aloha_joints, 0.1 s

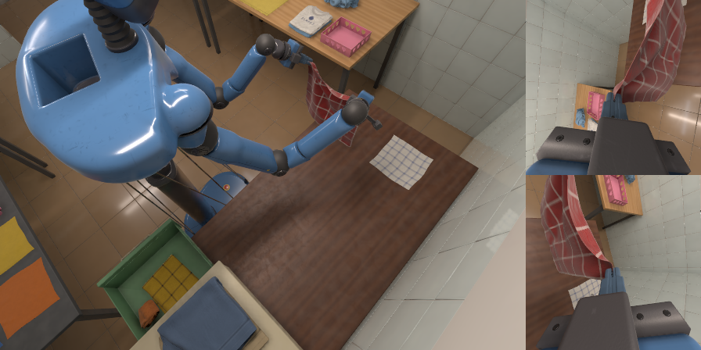R joints 15 31 102 35 -91 -109, 691 -241 396, 68 42 -60, 61 12 78, 2. L joints -18 22 119 -5 -88 -72, 635 54 396, 78 -17 -60, -62 -12 -77, 2. Torso joints 747. Base. Camera 80 -686 1232, 14 41 -90, 87 -49 -8
[-0.317, 0.385, 2.070, -0.086, -1.534, -1.255, 0.02, 0.254, 0.542, 1.789, 0.619, -1.585, -1.900, 0.02, 0.747, 0.000, 0.000, 0.000]

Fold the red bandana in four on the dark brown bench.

[-0.360, 0.381, 2.039, -0.120, -1.498, -1.203, 0.00, 0.280, 0.572, 1.713, 0.619, -1.571, -1.958, 0.00, 0.747, 0.000, 0.000, 0.000]
